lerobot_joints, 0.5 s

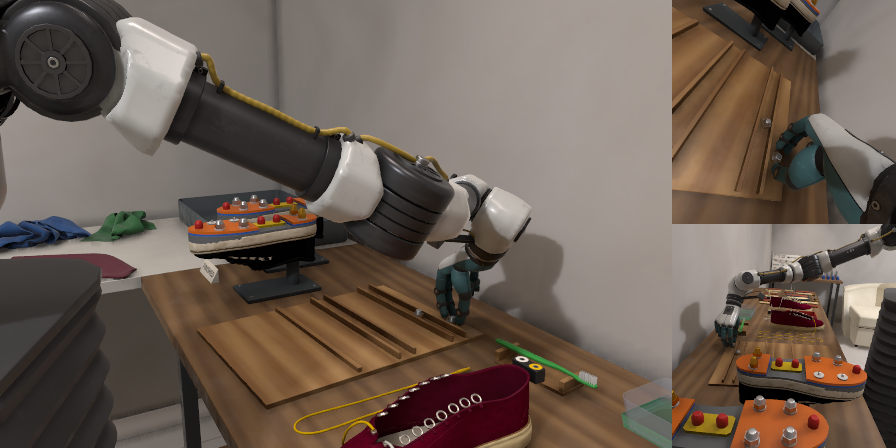R joints 12 62 58 88 -57 -49, 400 -653 29, 0 0 -100, 98 20 0, 22, tips 15 28 124, 24 65 125, 7 66 125, -10 40 66, -22 39 60. Torso joints 340. Base. Camera -496 -360 418, 97 -9 -24, -10 -100 -1
{"j1.pos": 12.2, "j2.pos": 61.9, "j3.pos": 58.0, "j4.pos": 87.9, "j5.pos": -57.3, "j6.pos": -49.1, "grip.pos": 23, "thumb_x.pos": 15.0, "thumb_y.pos": 28.3, "thumb_z.pos": 124.3, "index_x.pos": 24.0, "index_y.pos": 65.1, "index_z.pos": 125.2, "middle_x.pos": 6.6, "middle_y.pos": 65.7, "middle_z.pos": 125.0, "ring_x.pos": -9.7, "ring_y.pos": 40.5, "ring_z.pos": 65.7, "little_x.pos": -21.7, "little_y.pos": 39.0, "little_z.pos": 59.9, "t1.pos": 339.7, "forward.pos": 0.0, "left.pos": 0.0, "turn_left.pos": 0.0}

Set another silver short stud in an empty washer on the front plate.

{"j1.pos": 13.8, "j2.pos": 60.5, "j3.pos": 55.9, "j4.pos": 86.8, "j5.pos": -57.6, "j6.pos": -50.6, "grip.pos": 23, "thumb_x.pos": 14.9, "thumb_y.pos": 28.5, "thumb_z.pos": 124.3, "index_x.pos": 24.0, "index_y.pos": 65.1, "index_z.pos": 125.2, "middle_x.pos": 6.6, "middle_y.pos": 65.7, "middle_z.pos": 125.0, "ring_x.pos": -9.7, "ring_y.pos": 40.4, "ring_z.pos": 65.8, "little_x.pos": -21.5, "little_y.pos": 39.0, "little_z.pos": 60.0, "t1.pos": 339.7, "forward.pos": 0.1, "left.pos": 0.0, "turn_left.pos": 0.0}
